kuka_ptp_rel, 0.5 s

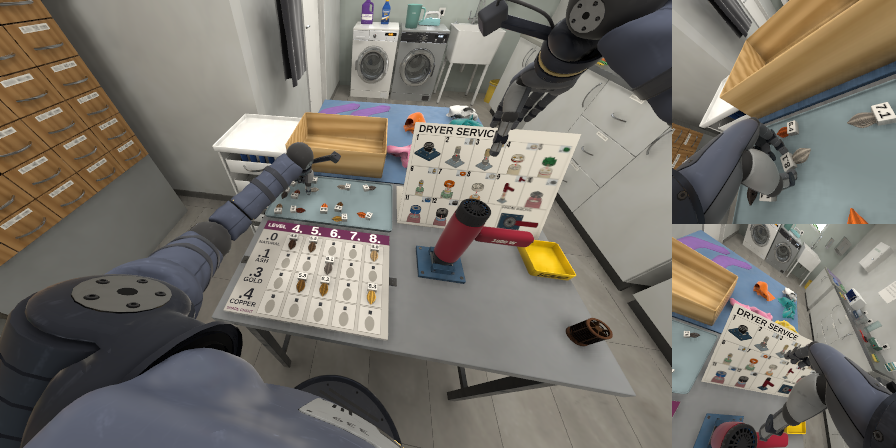R joints 99 18 -68 80 -118 97 -124, 622 -47 341, 0 0 -100, 100 0 0, 96, tips 15 -12 123, 21 106 124, 4 106 125, -13 107 122, -28 104 102. L joints 39 39 -25 80 18 -81 50, 639 423 20, 0 0 -100, -78 -63 0, 13, tips 15 -27 124, 15 -66 125, 7 -43 74, -10 -40 66, -22 -39 60. Torso joints 661. Base. Head 27 49. Camera 120 36 549, 58 30 -75, 46 -89 0

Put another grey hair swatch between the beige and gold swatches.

R: PTP_REL {A1 0.01, A2 0.03, A3 0.01, A4 0.09, A5 0.01, A6 0.04, A7 0.05}
L: PTP_REL {A1 0.56, A2 1.43, A3 0.77, A4 4.76, A5 2.66, A6 -3.15, A7 -2.60}
L: GRIP(0.0)
L: SET_thumb({thumb_x 1.0, thumb_y -7.9, thumb_z -2.2})
L: SET_index({index_x 1.4, index_y 8.9, index_z -2.9})
L: SET_middle({middle_x 0.1, middle_y 0.1, middle_z -2.7})
L: SET_ring({ring_x 0.0, ring_y -0.1, ring_z -2.4})
L: SET_little({little_x 0.8, little_y -0.1, little_z -2.0})
